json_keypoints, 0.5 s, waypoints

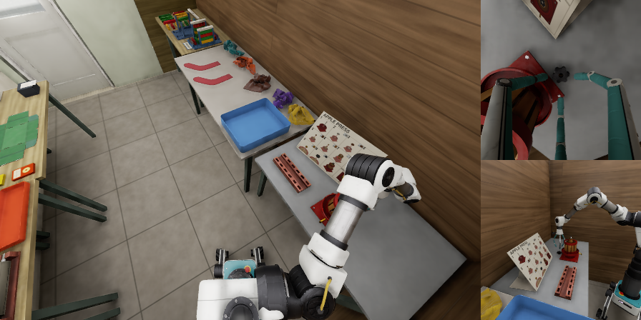R 407 -692 96, 0 0 -100, -62 -79 1, 64, tips 0 -38 200, 33 19 199, -33 19 200. Base. Camera 118 -14 1047, 52 -1 -85, -3 -100 -1
{"arm": {"points": [407.1, -691.0, 216.2, 432.5, -658.6, 96.0, 380.9, -724.5, 96.4], "thumb": [0.0, -38.1, 199.6], "index": [33.4, 19.0, 199.3], "middle": [-33.2, 18.7, 199.8]}, "base": [0.0, 0.0, 0.000]}

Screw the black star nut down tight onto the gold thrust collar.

{"arm": {"points": [409.2, -692.1, 142.2, 435.3, -659.3, 22.1, 383.9, -725.9, 22.2], "thumb": [0.0, -38.4, 199.6], "index": [33.5, 19.0, 199.2], "middle": [-33.0, 18.6, 199.8]}}
